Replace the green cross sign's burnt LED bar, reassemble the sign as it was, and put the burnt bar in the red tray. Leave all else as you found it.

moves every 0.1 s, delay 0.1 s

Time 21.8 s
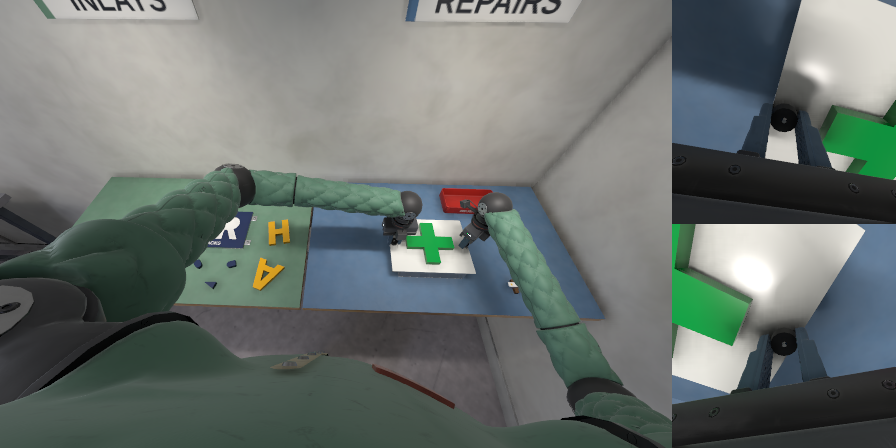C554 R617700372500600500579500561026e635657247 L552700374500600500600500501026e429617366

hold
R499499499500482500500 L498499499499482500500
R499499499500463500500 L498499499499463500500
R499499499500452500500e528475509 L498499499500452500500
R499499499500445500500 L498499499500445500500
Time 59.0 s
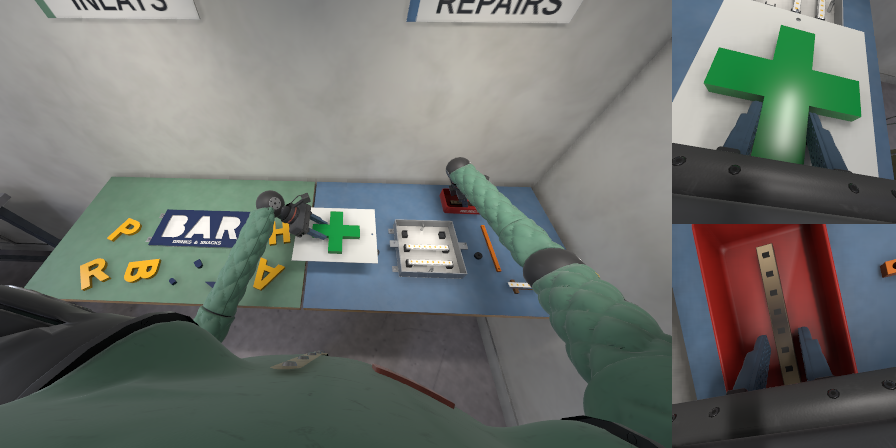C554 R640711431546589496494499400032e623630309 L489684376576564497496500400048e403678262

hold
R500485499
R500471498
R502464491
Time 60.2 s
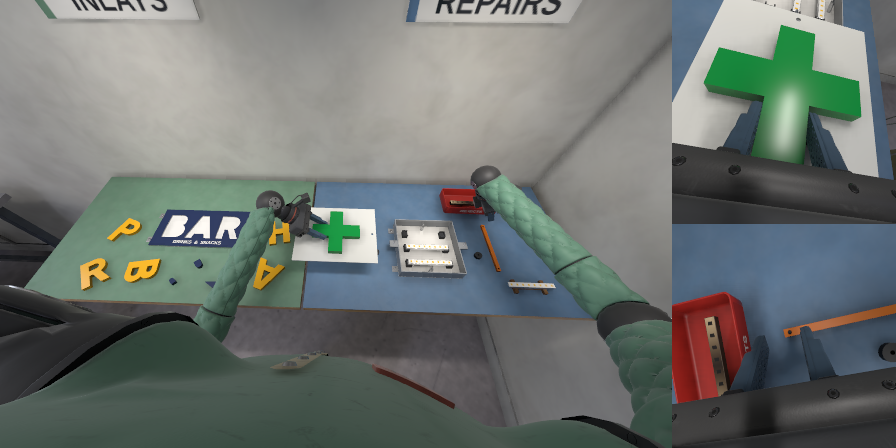C554 R650693394549587498495500400036e653631273 L489684377576564497496500400048e403678263

R515504439
R515505439500500499500
R515505437500500499500
R515505437499500499500
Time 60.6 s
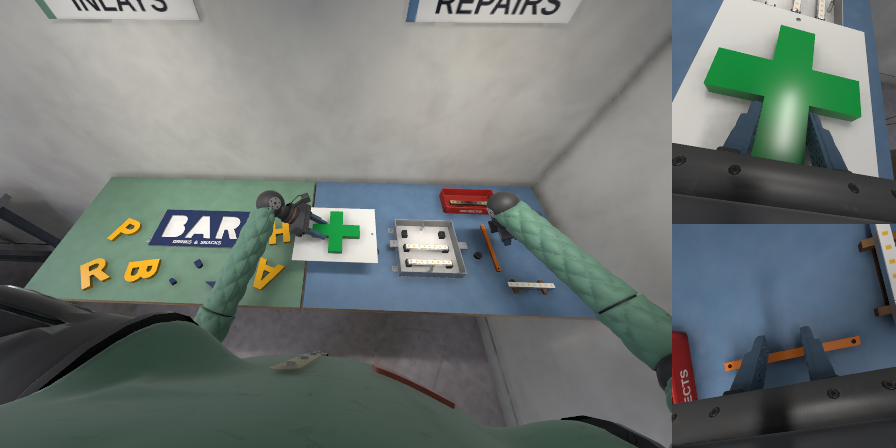C554 R657696368551586498496500400036e665627250 L489684377576564497496500400048e403678263

R515504439499500499500
R514504441500500498500
R512503448
R509502459
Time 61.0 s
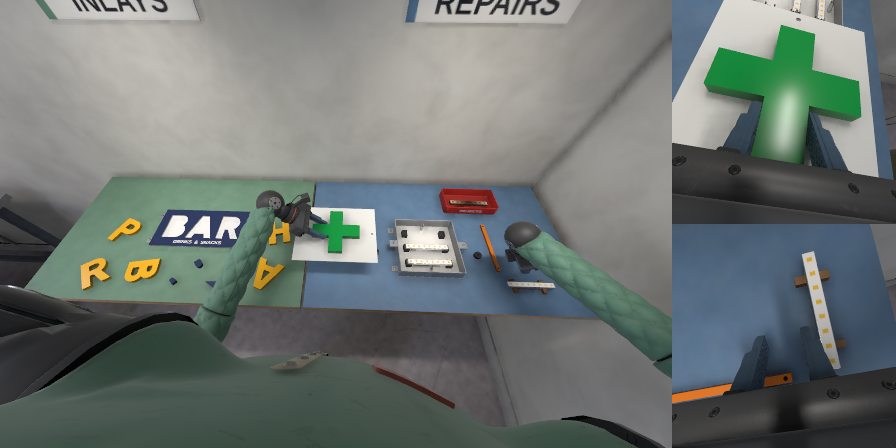C554 R663698344553585498496500400036e674617230 L488684377576564497496500400048e403678264

R507501472
R503500486
hold
hold
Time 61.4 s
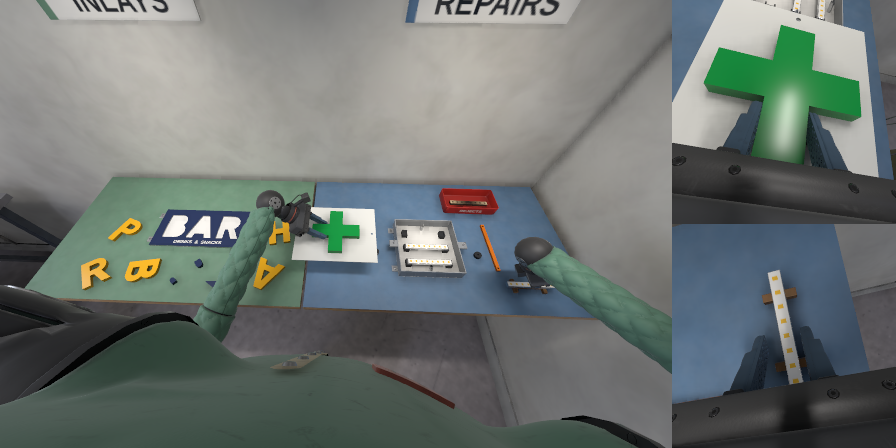C554 R665699336552585498496500400036e676613224 L488684378576564497496500400048e403678264

R499498499500500499500
hold
hold
R499509499
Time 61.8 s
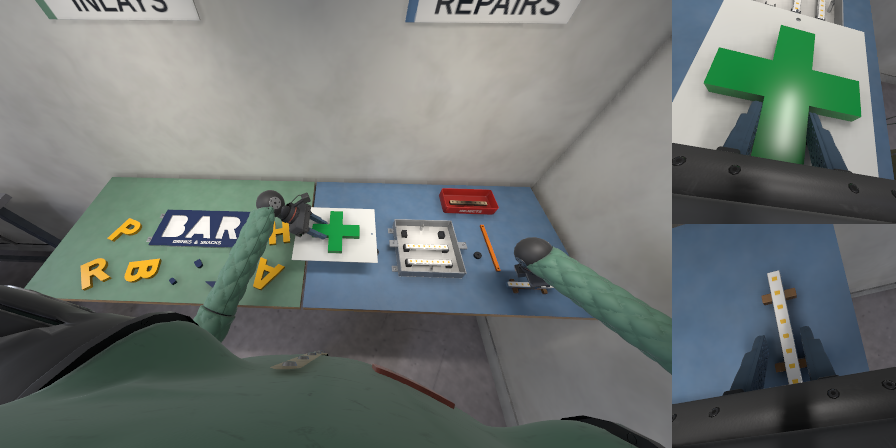C554 R665699336553585498496500400036e676613224 L488684378576564497496500400048e403678264

R498520499500499500500
R498522499
R499518500500500500500
R499510500
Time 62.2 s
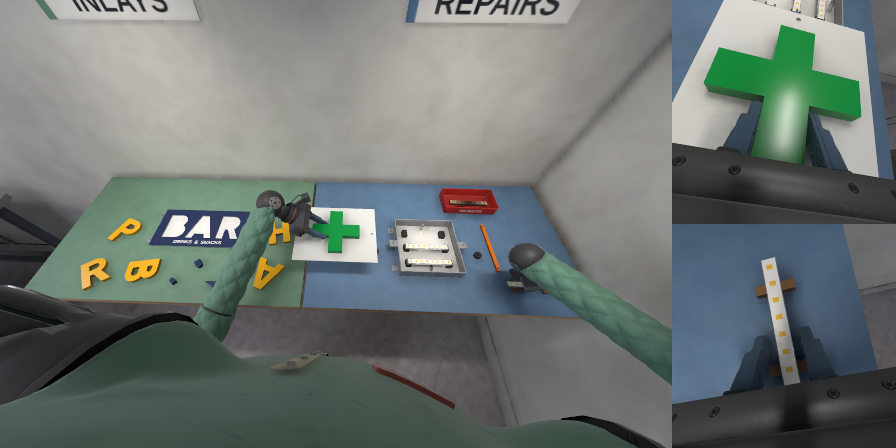C554 R665708336553585498497500400036e674618225 L489684378576564497496500400048e403678264

hold
hold
R498497499500500500473
hold
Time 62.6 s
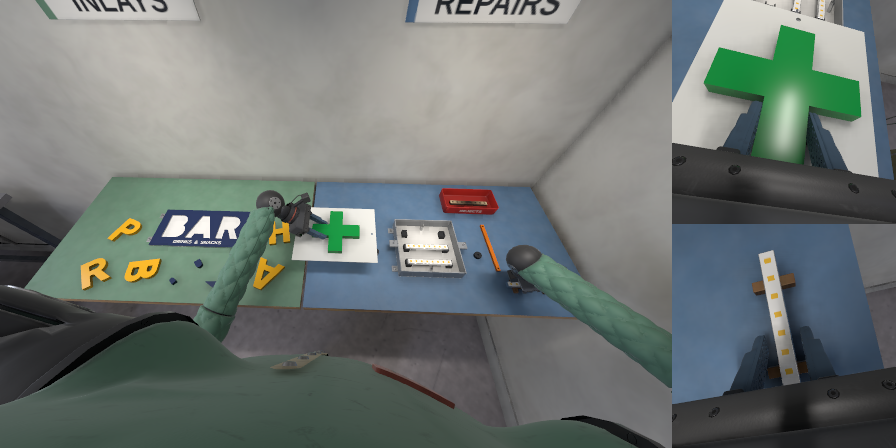C554 R665709336553585498496500400036e674618225 L489684378576564497496500400048e403678264

R499498499
hold
hold
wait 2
R499486499
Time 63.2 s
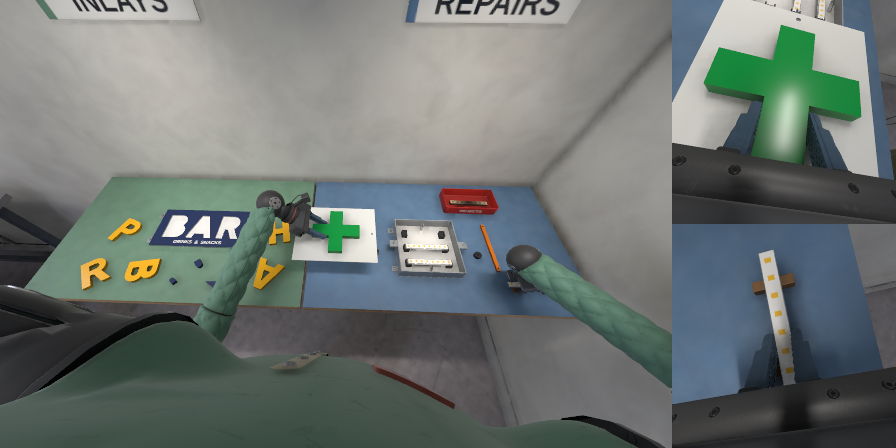C554 R665709336553585498496500400017e674618225 L489684378576564497496500400048e403678264

R499474500
R496468502
R489469506
R478474513
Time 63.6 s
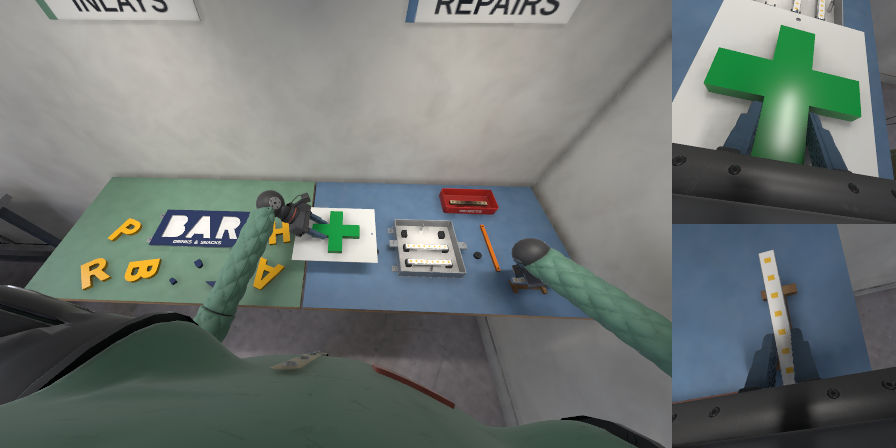C554 R663697338553585498497500400017e676614225 L488684378576564497496500400048e403678264

R469482519
R462487523
R458491526
R456493528
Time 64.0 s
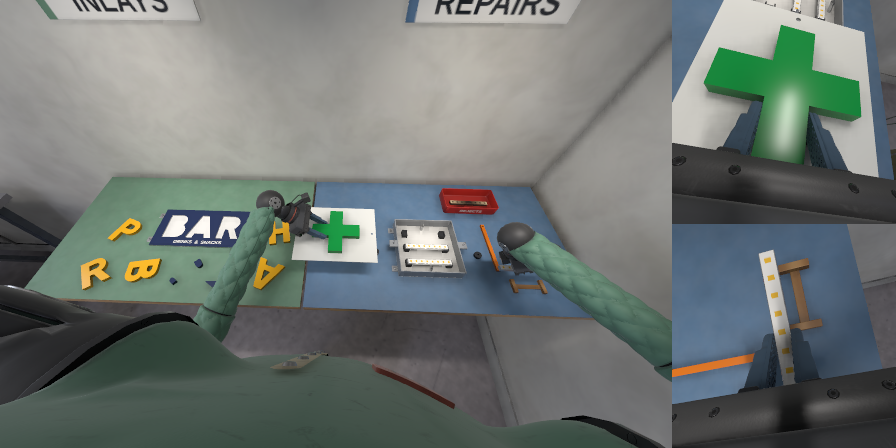C554 R647691347553585498496500400017e670623236 L489684378576564497496500400048e403678264

R455494528
R452496529
R450497531
R449497532
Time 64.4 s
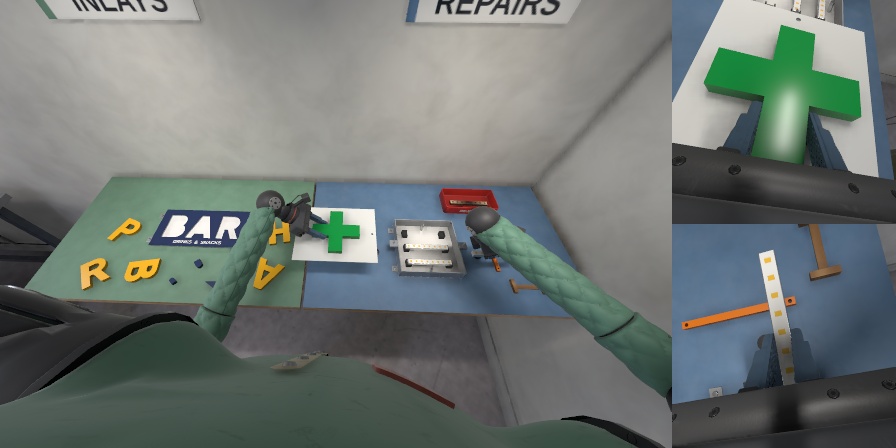C554 R627690360553585498496500400017e659634251 L489684377576564497496500400048e403678264

R448498533
R448498532
R448498532
R449499532
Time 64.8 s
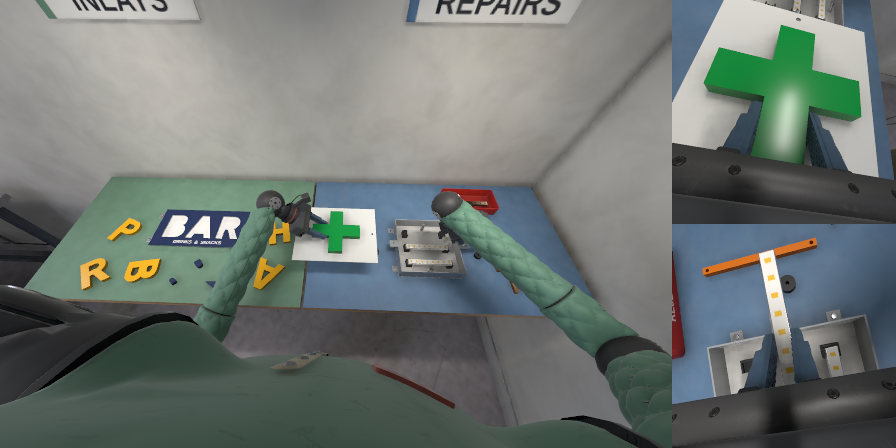C554 R605690375553585498496499400017e644642270 L489684377576564497496500400048e403678263

R452501530
R456504527
R461509523
R475515515
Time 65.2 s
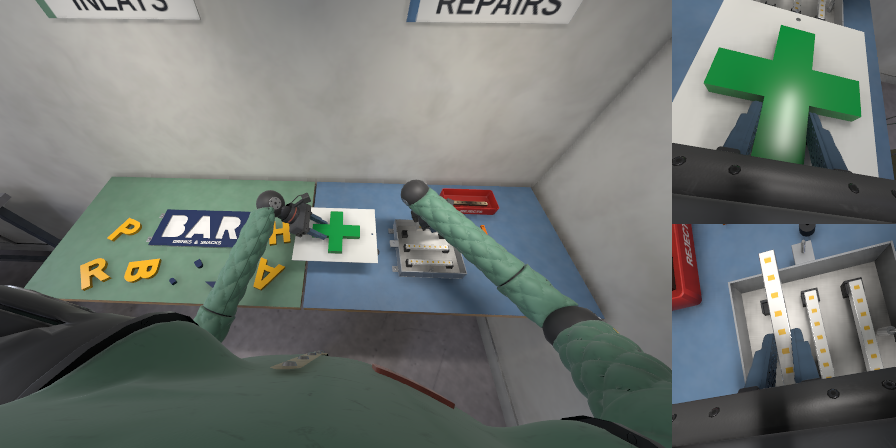C554 R586693387553585497496499400017e629647284 L489684377576564497496500400048e404678263

R485521508
R494522503
R499520500
R501511498
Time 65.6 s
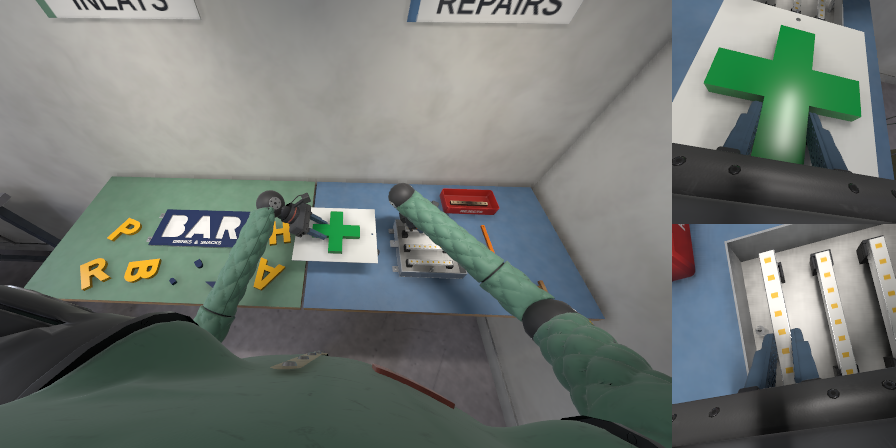C554 R582702390553585498496500400017e624649286 L489684377577564497496500400048e404678263

hold
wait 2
R500499499
hold
R500499500
